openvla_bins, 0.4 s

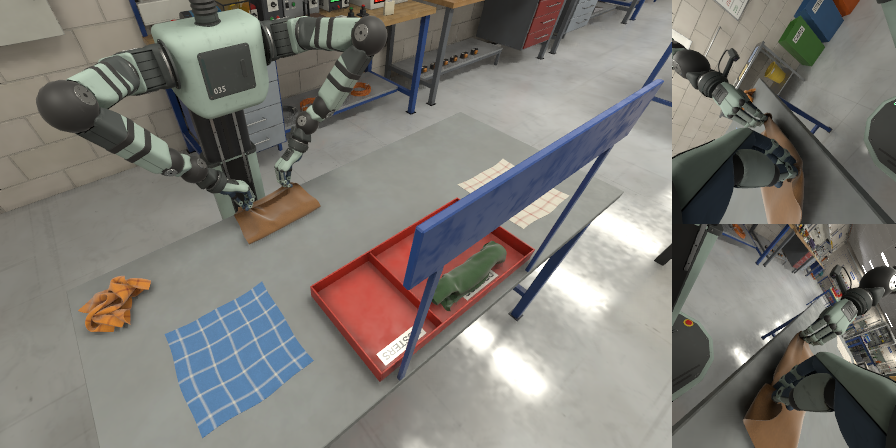R -289 -56 1048, 6 76 65, 80 -43 42, 0, tips 11 41 104, 15 51 106, 3 52 104, -11 45 102. L -158 -139 1122, 7 74 66, 77 -46 43, 0, tips 13 -40 104, 18 -51 105, 4 -48 105, -11 -43 102. Base. Camera 770, -1 -69 -72

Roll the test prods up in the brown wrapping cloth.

123 132 142 128 128 128 0 128 128 128 128 128 128 128 128 128 128 128 128 122 132 141 128 128 128 0 128 128 128 128 128 128 128 128 128 128 128 128 128 128 128
